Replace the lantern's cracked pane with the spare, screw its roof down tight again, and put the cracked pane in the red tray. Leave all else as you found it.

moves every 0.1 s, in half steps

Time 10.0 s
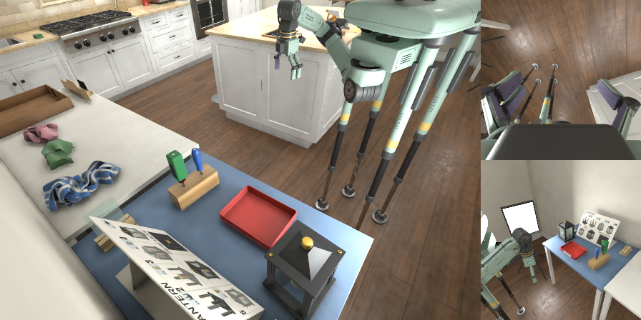C541 R542610515500600500452500588120e600589572

hold
R500496500
R500486500e500486500
R500478500e500478500
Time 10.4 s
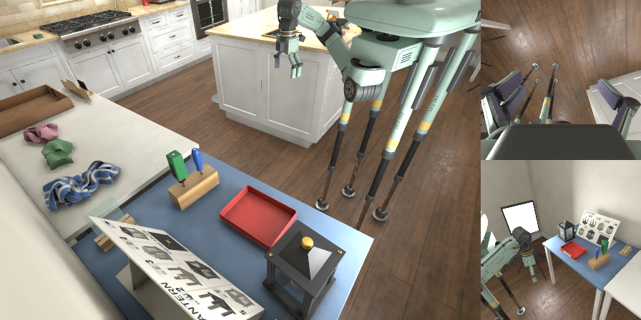C541 R542608515500600500452500588120e600588572

R500482500e500480500
hold
hold
hold
hold
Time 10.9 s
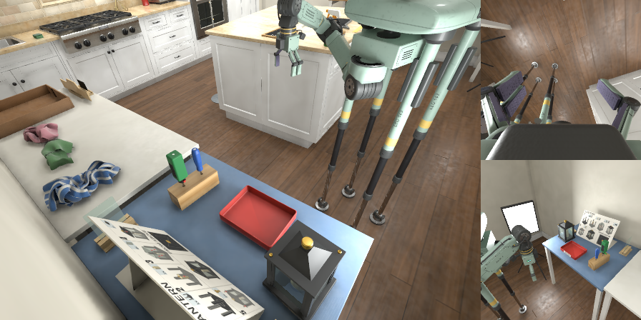C541 R542606515500600500452500588120e600585572

hold
B504499500
B513497500
B523494500
B533491500
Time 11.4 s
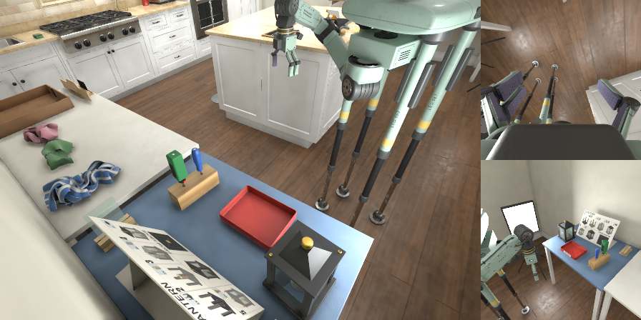C541 R537606514499600500452500588120e595585570

B541489500
B549488500
B555486500
B561484500
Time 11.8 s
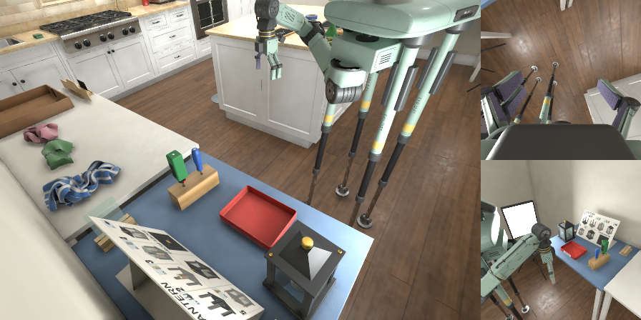C541 R518606509499600500452500588120e575585565

B565483501
B566483501
B568483500
B568483500
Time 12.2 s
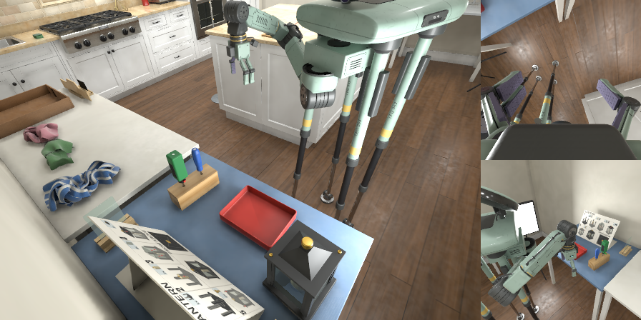C541 R489606501500600500452500588120e547585558

B565484500
B562484500
B556485500
B550487500
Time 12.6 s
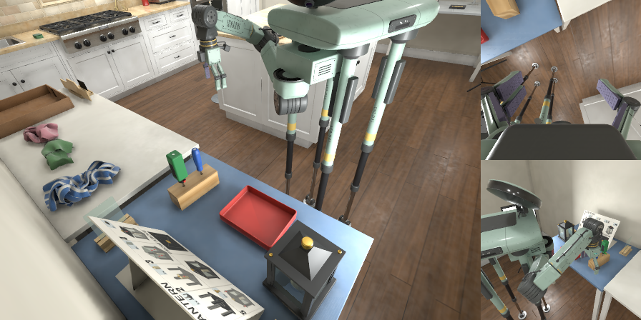C541 R465606495500600500452500588120e520585551

B543489500
B535491500
B525494501
B515496500
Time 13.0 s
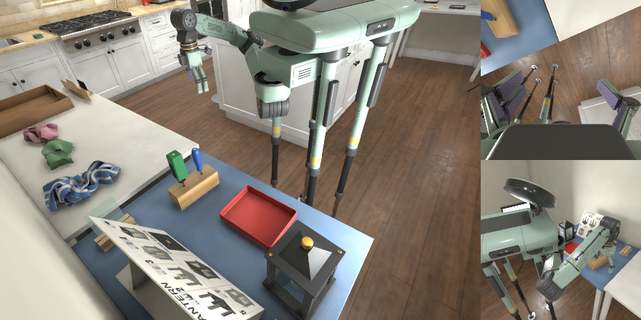C541 R447606490500600500452500588120e505585547

hold
hold
hold
hold
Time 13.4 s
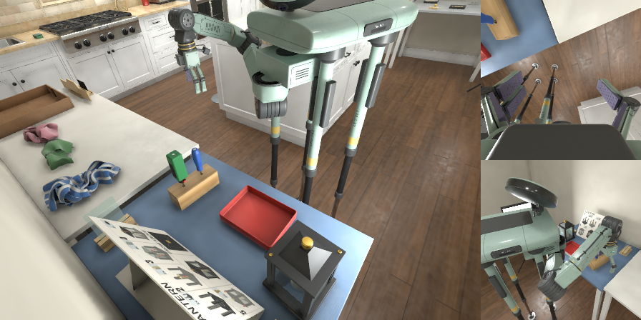C541 R446606490500600500452500588120e504585547

hold
hold
hold
R499504474496496504460e513476492
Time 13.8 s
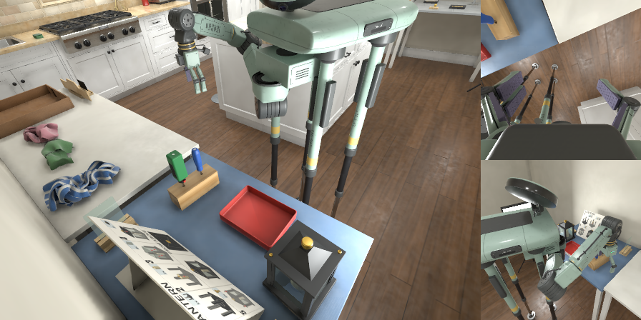C541 R446606489499600500452500588120e504585547

R498508444495494509460e511468489
R498510416492492515460e491478489
R496512400488488518460e471490489
R495512392488486518460e451504492
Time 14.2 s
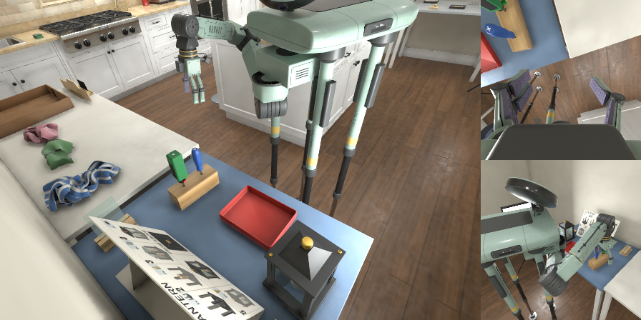C541 R445609471489599494445500584097e502580544

R497512388486486518464e442506487
R497514390486488518500
R497514388486488518500
R495512392484488518500e434502473
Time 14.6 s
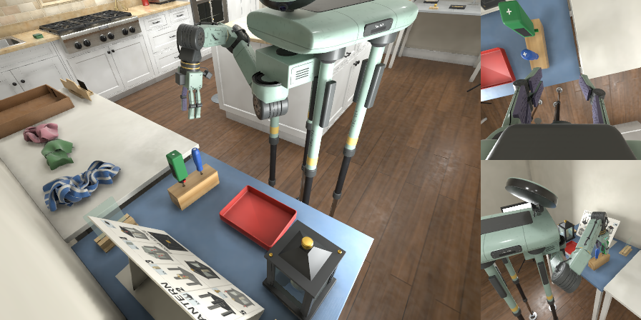C541 R445611448478596484438499579066e490579540

R495512390484486518500e416516469
R497512388484486516500e409518460
R497512392484488516500e420510455
R498510410485490514500e427520458
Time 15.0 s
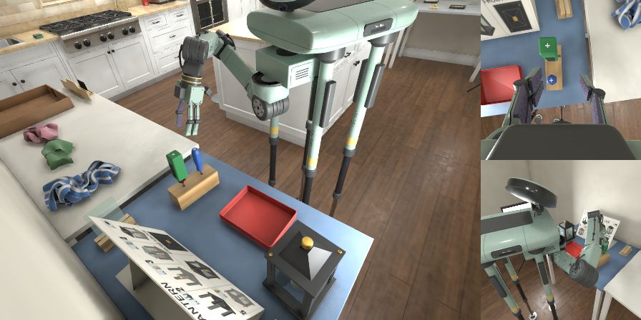C541 R444614426469591472432500573066e473580531

R500506428489490511500e437520463
R499504458493494507500
hold
hold
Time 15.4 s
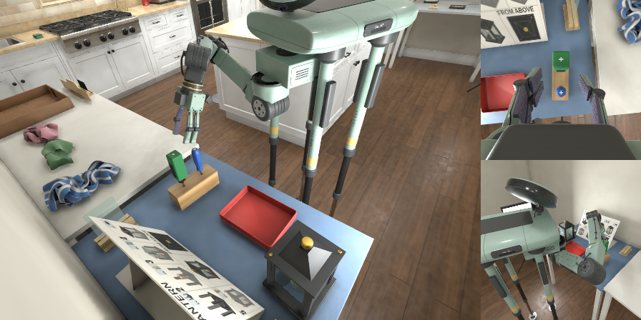C541 R444615418467588467429500571066e465582526

hold
hold
hold
hold
R493518493
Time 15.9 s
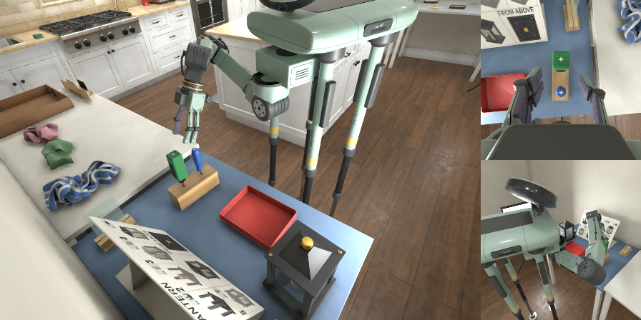C541 R444615418467588467429500571066e465583526

R486540484
R479560476
R477570474
R475574473e474516485
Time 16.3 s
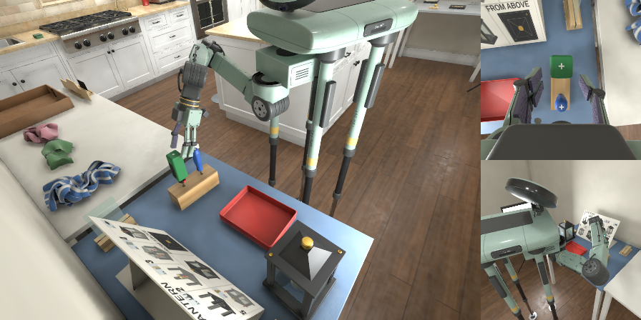C541 R439628413467588467429500571066e460586524

R475568475e476514485
R477560478e478514484
R482550480e478516486
R486538485e484510488
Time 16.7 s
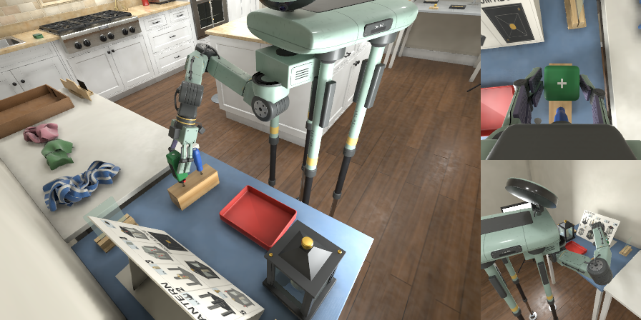C541 R434640409467588467429500571066e455589520

R491528489
R495514495
hold
hold
R500500500500498500460
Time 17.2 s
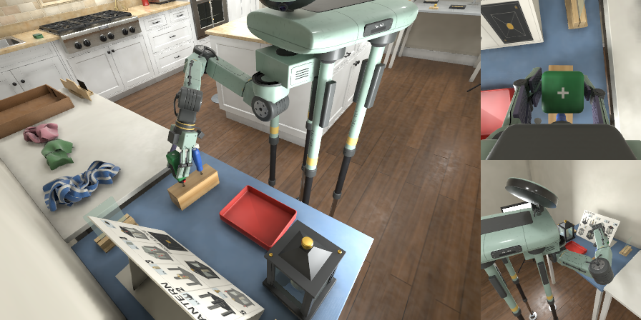C541 R433643408467588467429500571066e454590518

R500500500500500500460
R500500500500500500460
R500500500500500500460
R500500500500500500460
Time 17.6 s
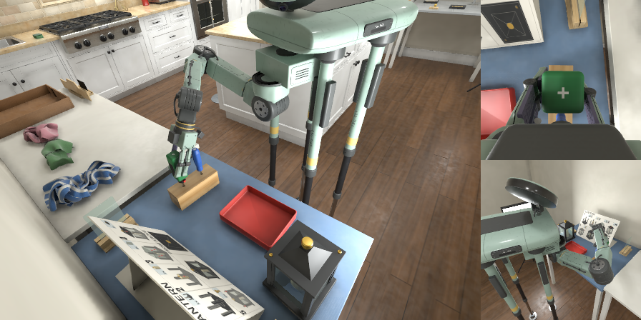C541 R433643408467588467429500570046e454590518

R500500502500500500460
R500500500500500500490
R500500500500500500490
R500500500500500500490
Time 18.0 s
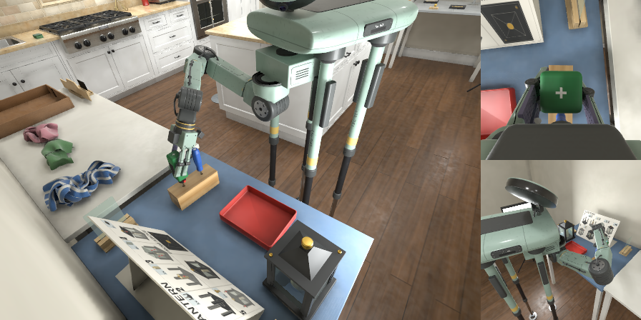C541 R433643408467588467429500570042e454590518

hold
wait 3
R500476500
R500452500
R500428500e510472497
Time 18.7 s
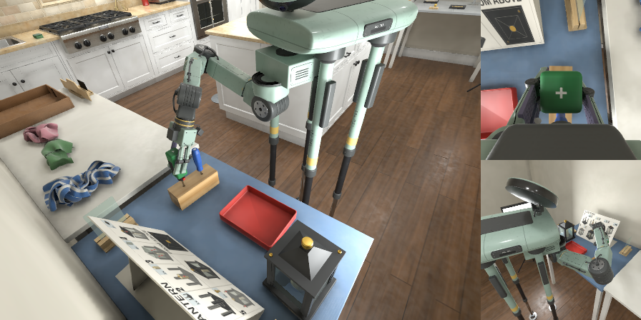C541 R433638408467588467429500570042e454589518

R500420500e512468497
R500426500e509472495
R500440500e505480495
R500466498e497496494
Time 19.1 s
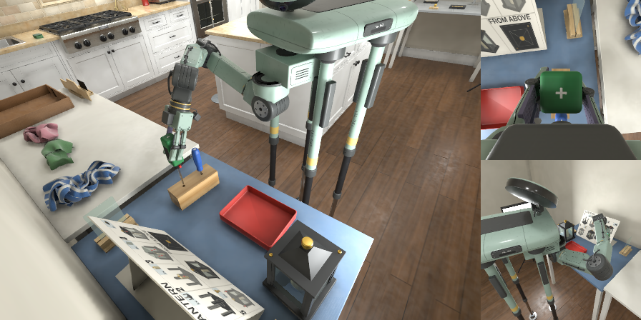C541 R434624408467588467429500570042e456583518

R498486500e489512495
Re485522496
R500498500
Re494510497
